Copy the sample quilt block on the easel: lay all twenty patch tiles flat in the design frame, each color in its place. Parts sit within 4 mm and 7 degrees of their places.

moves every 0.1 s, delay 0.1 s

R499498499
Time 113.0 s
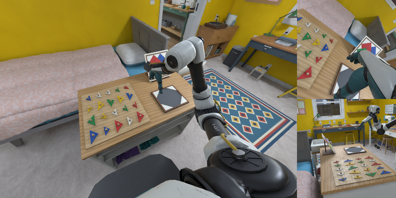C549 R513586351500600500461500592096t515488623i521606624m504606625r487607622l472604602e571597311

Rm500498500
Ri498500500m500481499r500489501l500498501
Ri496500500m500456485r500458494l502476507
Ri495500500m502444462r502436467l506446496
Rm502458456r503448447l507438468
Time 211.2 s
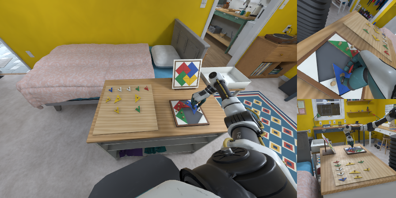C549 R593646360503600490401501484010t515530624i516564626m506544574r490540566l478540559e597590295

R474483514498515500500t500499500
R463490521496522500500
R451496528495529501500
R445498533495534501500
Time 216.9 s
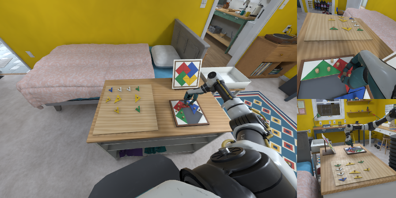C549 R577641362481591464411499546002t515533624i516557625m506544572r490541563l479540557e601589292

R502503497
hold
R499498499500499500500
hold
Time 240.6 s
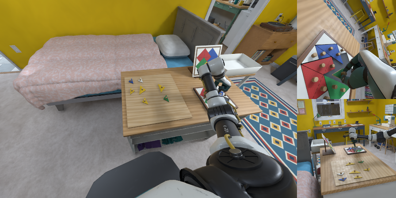C552 R629626369501597474600500503002t515534624i516558626m506544572r490541564l478539557e585594302

R500503498
R500508498499501499500
R500511498
R500509499499501499500
R500510499
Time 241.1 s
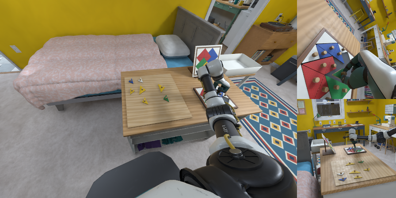C552 R629629369501596473600499503002t515534624i516558626m506544572r490541564l478539557e583594303

R500511498500501500500
R500509498
R500507498
R499504498
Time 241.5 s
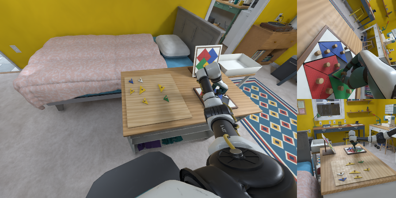C552 R629633369501596473600499501002t515534624i516558626m506544572r490541564l478539557e582595303

R499503498
R498503500
R497502502t501502500
Rt500501500i500499500
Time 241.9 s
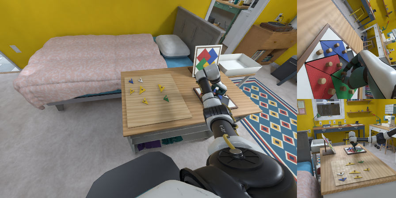C552 R629636369501596473600499501002t515534624i516558626m506544572r490541564l478539557e581596303

Rt500499500i500501500
R499498498t500497500i500503500
Rt500496500i500505500
Ri499504500
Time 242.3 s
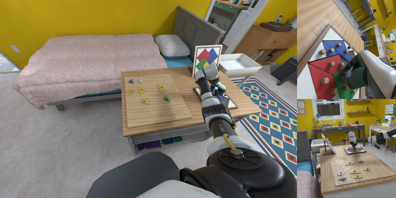C552 R628636370501596473600499501004t515533624i516559626m506544572r490541564l478539557e580596304

Rt500499500i499504500m500500501r500500501l500500501
hold
Rm500500502
Rr500500501l501500501
R500496498i500500499
R500488498
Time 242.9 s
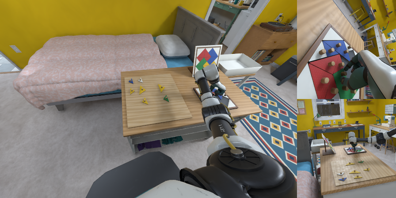C552 R628637370501596473600499501009t515530624i515564626m506544573r490541565l478539558e580596304

R499479499500499500500t500498500i500502500r500500501l500500501
R494474499501496500500
R487476499501492500500t500498500
R476484500502484500500i500501500m500499501
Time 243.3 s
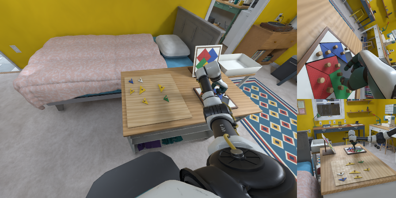C552 R628631370502596473600499503010t515529624i515565626m506544574r490541566l479539560e582595303

R464491502502476501500
R451496502503468501500
R443497503504462502500
R438498503504459503500
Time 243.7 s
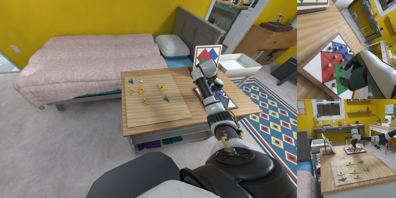C552 R615626371509597478594498533011t515528624i515565626m506543575r490541566l479539560e587600294

R437499504503457504500
R436499504502456505500
R435499505502456505500
R435499505502456506500
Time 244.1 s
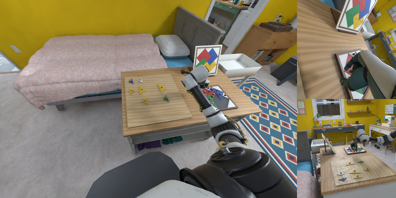C552 R591626373515598489561499579011t515528624i515565626m506543575r490541566l479539560e591605285

R436499505502456506500
R437498505501456506500
R436498506500456506500
R437498507499456506500
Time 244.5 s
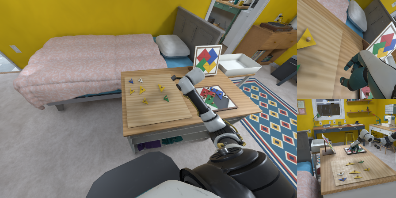C552 R566627376512599499505500600011t515528624i515565626m506543575r490541566l479539560e588608283

R437498507499457506500
R437498507498457505500
R437498507498456505500
R437498507497456504500
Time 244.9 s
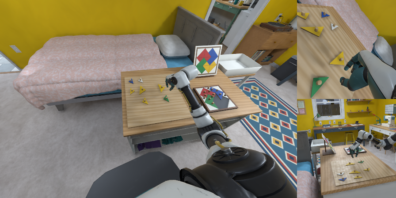C552 R541627379505600502448501586011t515528624i515565626m506543575r490541566l479539560e575612290

R437498507497456504500
R436498507496457503500
R437498506496458503500
R444497505496462502500
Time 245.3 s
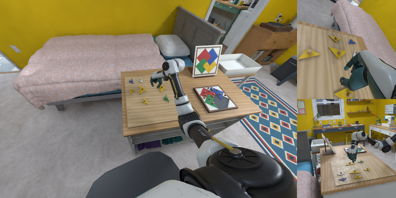C552 R516627382500600498409501541011t515528624i515565626m506543575r490541566l479539560e552609303

R454498503497469501500
R469504501499479500500
R481511500499487500500
R493510499500494500500
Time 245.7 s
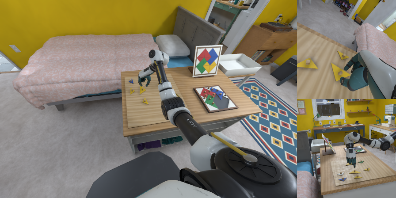C552 R498628384500600493400500498011t515528624i515565626m506543575r490541566l479539560e533596314

R498503499
hold
hold
R499505498
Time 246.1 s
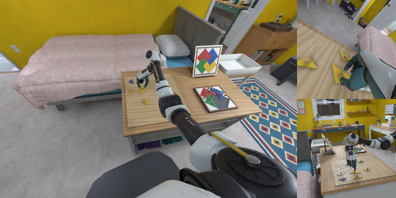C552 R496631384500600493400500493011t515528624i515565626m506543575r490541566l479539560e530594315

R499511498
R500513498
R500509498t500505500i500495500
R500505498
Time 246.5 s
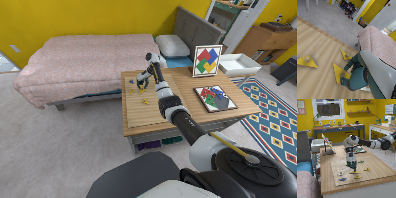C552 R496634384500600493400500493011t515528624i515565626m506543575r490541566l479539560e530595314

Rt500505500i500494500
Rt500505500i500494500
Rt500504500i501494500
Rt500505500
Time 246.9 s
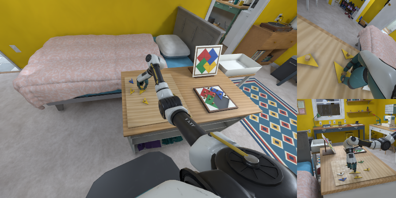C552 R496636384500600493400500493003t515534624i516559626m506543575r490541566l479539560e530596314

Rt501502499i501496499m500500499r500500499l500500499
Rm500500498r500500498
R500497499m500500497l500501498
R500491499i500498499r500500498
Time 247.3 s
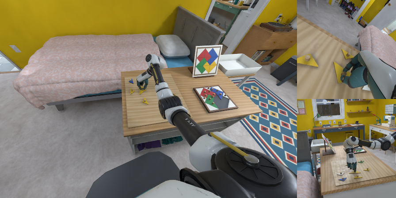C552 R496636384500600493400500493002t515534625i516557626m506543574r490541565l478539559e530596314

R501483499
R505478498500504500500
R512478498500509500500
R525481498501518500500
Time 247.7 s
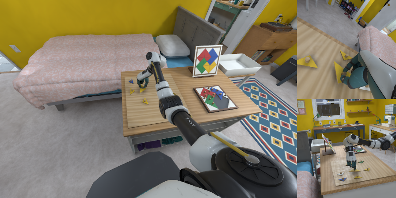C552 R497631384500600493400500494002t515534624i516558626m506543572r490541563l478540558e531596314

R538484498501525499500
R549490497501533499500
R556494497501539500500
R559497497502541500500
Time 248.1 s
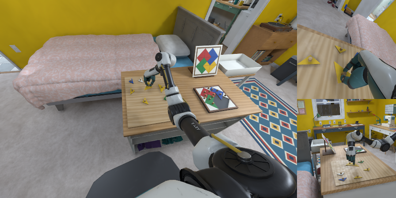C552 R510625383499600495404501526002t515534624i516558626m506543572r490541563l478540558e545604309

R559497497502542499500
R559497496501542498500
R558498496501542499500
R558498496501542499500
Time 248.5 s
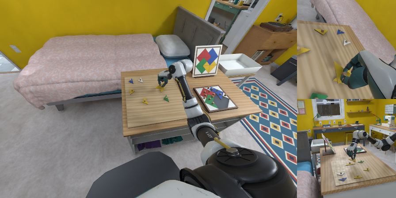C552 R534625383498600498434500575002t515534624i516558626m506543572r490541563l478540558e569610297

R559498496501542498500
R559498495500542498500
R558498494500543499500
R557498493500542499500
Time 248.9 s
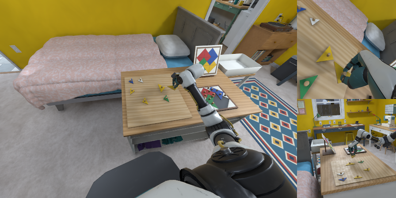C552 R557625381499600500485500599002t515534624i516558626m506543572r490541563l478540558e588606287

R559498492500543499500
R559498491500542499500
R559499490499542499500
R559499488499542500500
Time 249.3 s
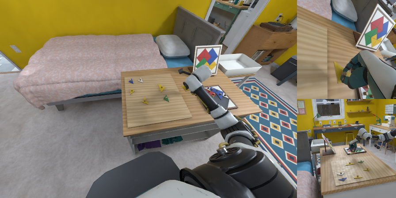C552 R580625379500600501542500591002t515534624i516558626m506543572r490541563l478540558e599598282

R560499486500543500500
R561499483501542500500
R561499482501542500500
R561498480501542500500
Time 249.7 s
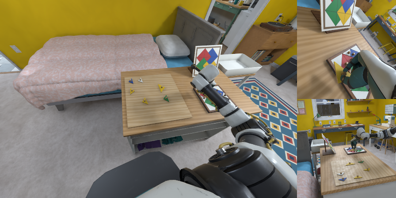C552 R604625374499600501585500553002t515534624i516558626m506543572r490541563l478540558e605590282

R560498479501542500500
R561498477502543500500t499502499m500500499l501500499
R559499476503541500500
R553500477503537499500
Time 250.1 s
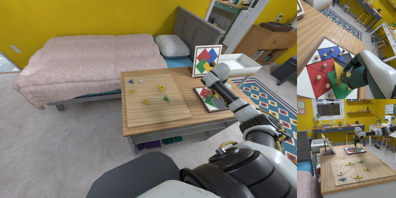C552 R629625366500600504600500498002t515534624i516558626m506543572r490541563l478540558e608583283

R543502480502530499500
R528509485501521499500
R516514491500512499500
R506511495500505499500
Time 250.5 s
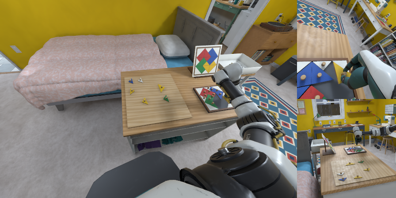C552 R647627359503600506590500456002t514534624i516558626m506543571r490541563l479540557e605584287

hold
hold
R499497498500500500500
R499498498
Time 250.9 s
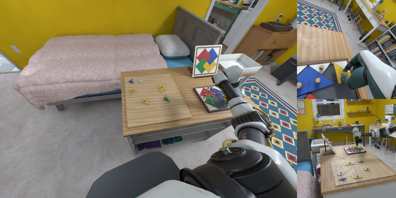C552 R649630358504600506588500452002t514534624i516558626m506543571r490541563l479540557e603586288

hold
R499502498500501499500
R499507499499503497500
R498511500499503496500
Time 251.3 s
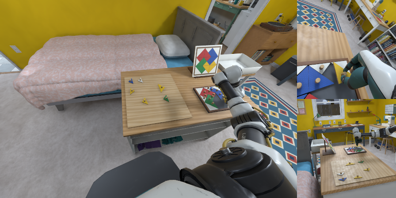C552 R649630358504600506587499451002t514534624i516558626m506543571r490541563l479540557e602587289

R498509500t501503500
R499505498500501499500
R499503498
R500503498
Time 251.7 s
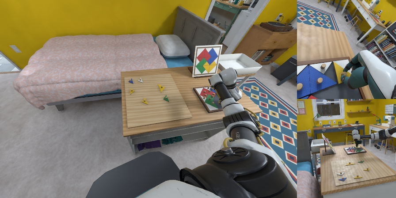C552 R649634359507600504586496449002t515534624i516558626m506543571r490541563l479540557e598591291

R502502498
R502501498t500501500i500499500
Rt500499500i500499500
R500499498t500498500i500502500
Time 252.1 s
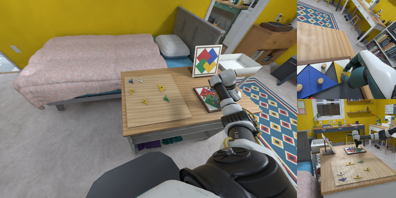C552 R650636359507600504586496449002t515534625i516558626m506543571r490541563l479540557e597591292

Rt500496500i500504500
Rt500496500i499505500
Rt500498500i499505500m500500501
R499497498m500500502r500500502l500500501
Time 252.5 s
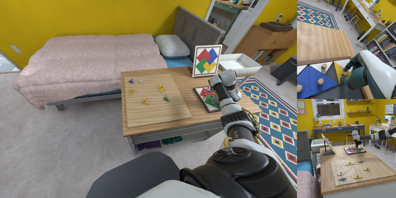C552 R650637359507600504586496449007t515530625i516561626m506543571r490541563l479540557e596592292

Ri500501500m500500502l500500502
R499492498t500501500m500500502
R499483498r500500501
R496476499500499500500t500498500i500502500l500499501
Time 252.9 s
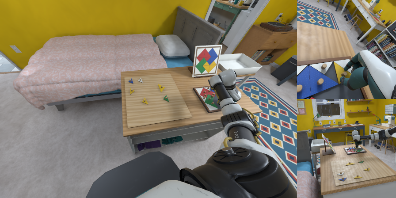C552 R650636359507600504586496449009t515530625i515563626m507543573r490541565l479540559e597591292

R491475502501497500500
R480480506501494500500
R468485512502491499500
R455492517502487499500
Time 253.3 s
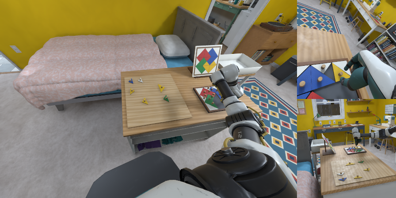C552 R646628361507600506588496452011t515528625i515565626m507543574r490541566l479539560e600589291

R445496522503484499500
R440497524503483500500
R437497524503483500500
R437496524503483500500
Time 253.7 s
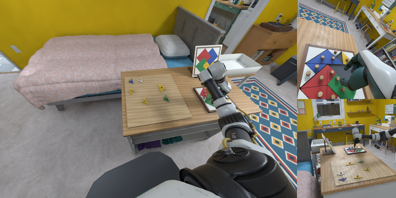C552 R626626369507599510595496471012t515528625i515565626m507543574r490541566l479539560e593596292

R437497522504483500500
R437497522504483500500
R437497520504484501500
R436497519504485501500
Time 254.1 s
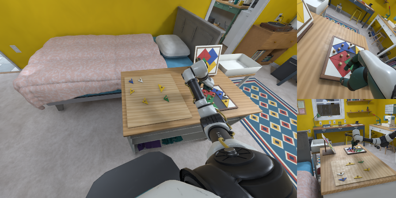C552 R601625379504599516600497493012t515528625i515565626m507543574r490541566l479539560e578605296

R436498517504486501500
R435498516504486501500
R435498515504486501500
R435498514504486501500
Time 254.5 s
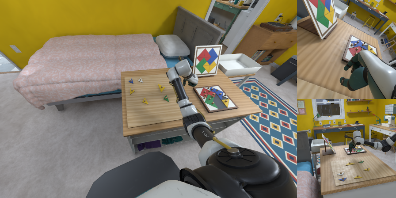C552 R576625387499598521599498514012t515528625i515565626m507543574r490541566l479539560e558611300

R435499513504487502500
R434499512504487502500
R434499511504487502500
R434499511504487502500
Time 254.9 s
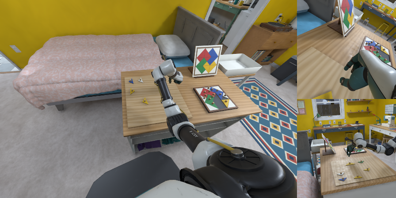C552 R550625393493597525595498531012t515528625i515565626m507543574r490541566l479539560e539613300

R435499510504487502500
R435499510503486502500
R435500510503486503500
R434500510504485503500
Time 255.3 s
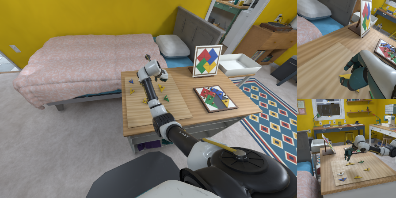C552 R523625398486595528588498548012t515528625i515565626m507543574r490541566l479539560e523611299

R435500509504485503500
R434500509503485503500
R435500510503485503500
R439500510502486503500
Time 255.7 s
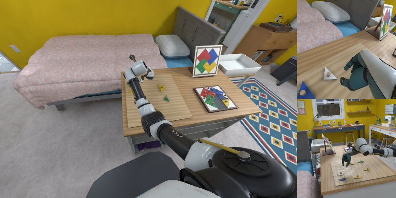C552 R497626403477593528576499565012t515528625i515565626m507543574r490541566l479539560e510605299

R449500508502488503500
R462503506502490503500
R475510503501493502500
R487511501
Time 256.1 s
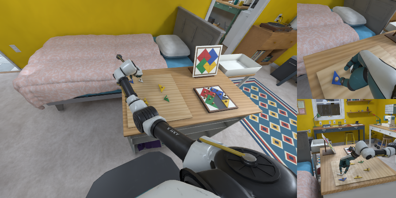C552 R476627407469592525563500577012t515528625i515565626m507543574r490541566l479539560e502598300

R495507500
R499501499501500500500
hold
hold
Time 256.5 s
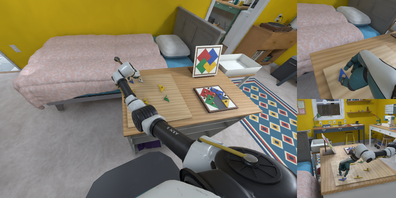C552 R472630407468591525561500579012t515528625i515565626m507543574r490541566l479539560e501597301

R501505499
R501513499
R501515498
R500510498t500507500i500493500
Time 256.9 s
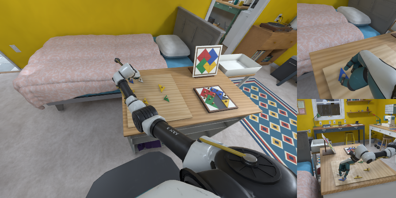C552 R472633407468591525561500579012t515528625i515565626m507543574r490541566l479539560e502598300

R499504499
Ri500492500
Rt500506500i501492500
R500498498t501502499i501494499
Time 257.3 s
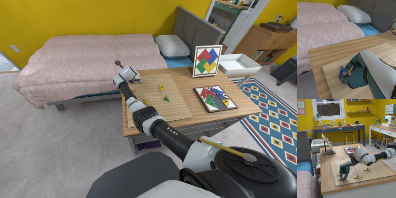C552 R472636407468591525561500579003t515534625i516559626m507543574r490541566l479539560e502598300

Rt501503499i501496498m500500499l500500499
R500497498m500500498r500500499
R499490499r500500498l500501498
R501483499
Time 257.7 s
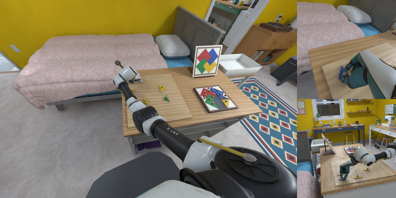C552 R472636407468591525561500579002t515533625i516557626m507544573r490541565l479539559e502598300

R507478499
R516478499499499500500
R530481500
R544484501500498500500
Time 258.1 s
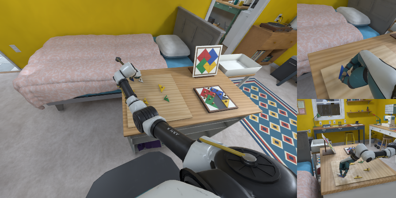C552 R475629407468591525561500579002t515533625i516557626m507544572r490541564l478540557e503599300

R558491501500497500500
R567495502500497500500
R571498502500497500500
R572498502500497500500
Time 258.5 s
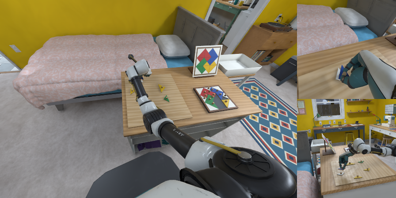C552 R496626408467591523558500581002t515533625i516557626m507544572r490541564l478540557e516606301

R572498502500497500500
R571498502500497500500
R571498501500497500500
R572498501500497499500
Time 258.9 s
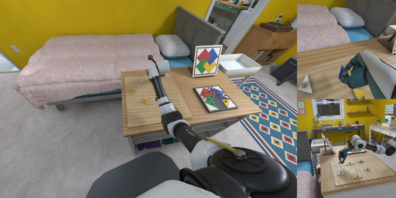C552 R525626409465591522555500584002t515533625i516557626m507544572r490541564l478540557e538611302

R572498502500497500500
R571498502500497500500
R571498502500497500500
R572498502500497500500
